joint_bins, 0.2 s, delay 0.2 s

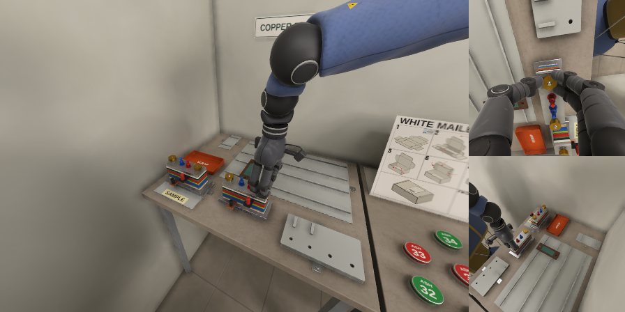R joints 134 28 -108 132 -66 30 47, 518 -48 110, 0 0 -100, -85 53 0, 15, tips 0 -18 175, 15 16 177, -15 22 178. Torso joints 440. Base. Head 7 34. Camera 142 6 471, 82 10 -56, 12 -99 0

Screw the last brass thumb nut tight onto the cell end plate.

126 129 130 129 126 126 169 0 128 128 128 128 130 129 128 126 127 128 128 128 128 128 128
